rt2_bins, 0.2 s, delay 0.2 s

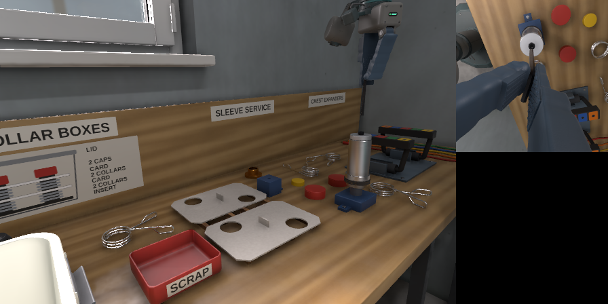R 447 -159 1091, 0 1 -100, 65 -76 0, 5. Camera 360 553 1099, 55 -80 -25, -83 -56 -4

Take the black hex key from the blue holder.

0 126 128 110 126 127 130 255
